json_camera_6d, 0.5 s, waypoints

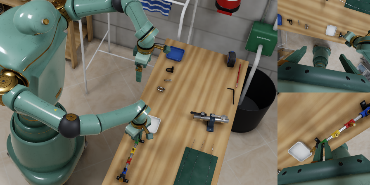R -5 198 1840, -4 60 80, -71 55 -44, 8. L 20 -99 1743, -4 60 80, -34 74 -58, 110. Camera 1656, 4 -60 -80
{"right": {"position": [-0.005, 0.198, 1.840], "rotation": [0.706, 0.584, -0.402, -0.708, 0.549, -0.445], "gripper": 0.008}, "left": {"position": [0.020, -0.099, 1.743], "rotation": [0.941, 0.295, -0.168, -0.336, 0.745, -0.577], "gripper": 0.110}}

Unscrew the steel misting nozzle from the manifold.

{"right": {"position": [-0.006, 0.198, 1.840], "rotation": [0.996, 0.092, -0.016, -0.084, 0.795, -0.600], "gripper": 0.000}, "left": {"position": [0.020, -0.098, 1.743], "rotation": [0.941, 0.294, -0.168, -0.336, 0.745, -0.576], "gripper": 0.110}}
